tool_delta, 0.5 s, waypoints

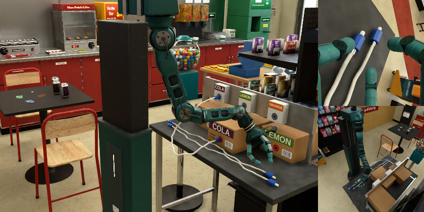R 474 667 1323, 23 58 -78, -73 -43 -53, 52, tips 0 -34 152, 30 17 152, -30 17 152. Base. Camera 739, 0 31 95, 100 0 0

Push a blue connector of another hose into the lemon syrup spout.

R518495524478495518500i500500500m500500500 B500500500
